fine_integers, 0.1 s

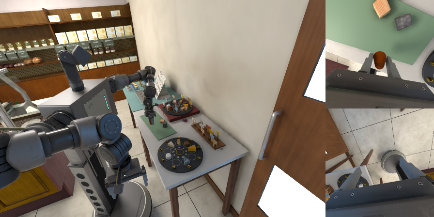R 410 -359 1142, 0 0 -100, -88 -47 0, 110. L 317 344 941, 0 1 -100, 67 -74 0, 36. Base. Camera 628 -663 1667, -17 85 -50, 99 14 -9
40951,-35923,114167,-26955,16118,-53,11000,31667,34449,94079,-29278,-11226,-30,3633,0,0,0

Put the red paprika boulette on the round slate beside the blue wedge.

40999,-35962,114145,-26947,16080,-2,11000,35732,28439,94075,-29729,-10112,-31,3411,-9,1,-1
